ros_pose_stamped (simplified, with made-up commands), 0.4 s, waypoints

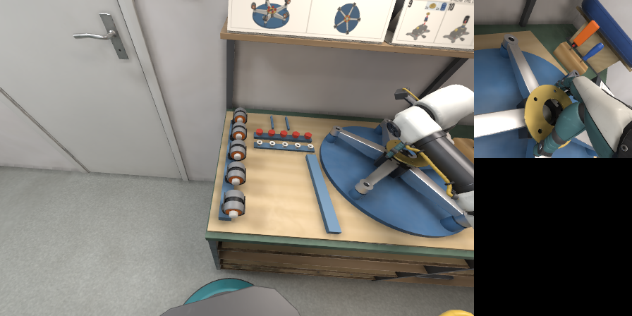R 438 -664 111, 0 -4 -100, 4 -100 4, 96, tips 15 -18 120, 22 112 121, 4 111 123, -12 107 121, -28 102 104. Base. Head -13 35. Camera 200 -25 485, 62 -18 -76, -21 -98 5
pose: {position: {x: 0.4384, y: -0.6636, z: 0.1109}, orientation: {x: 1.000, y: 0.020, z: 0.001, w: 0.021}}
gripper: {position: 0.0960}
thumb: {thumb_x: 0.0151, thumb_y: -0.0182, thumb_z: 0.1198}
index: {index_x: 0.0219, index_y: 0.1119, index_z: 0.1212}
middle: {middle_x: 0.0039, middle_y: 0.1111, middle_z: 0.1229}
ring: {ring_x: -0.0122, ring_y: 0.1074, ring_z: 0.1213}
little: {little_x: -0.0277, little_y: 0.1017, little_z: 0.1038}
base: {forward: 0.0000, left: 0.0000, turn_left: 0.000}
head: {pan: -0.222, tilt: 0.614}

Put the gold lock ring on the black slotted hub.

pose: {position: {x: 0.4407, y: -0.6654, z: 0.0985}, orientation: {x: 0.998, y: 0.031, z: 0.002, w: 0.046}}
thumb: {thumb_x: 0.0143, thumb_y: -0.0131, thumb_z: 0.1210}
index: {index_x: 0.0204, index_y: 0.1056, index_z: 0.1240}
middle: {middle_x: 0.0043, middle_y: 0.1075, middle_z: 0.1239}
ring: {ring_x: -0.0122, ring_y: 0.1044, ring_z: 0.1222}
little: {little_x: -0.0279, little_y: 0.1030, little_z: 0.1034}
base: {forward: 0.0000, left: 0.0001, turn_left: 0.000}
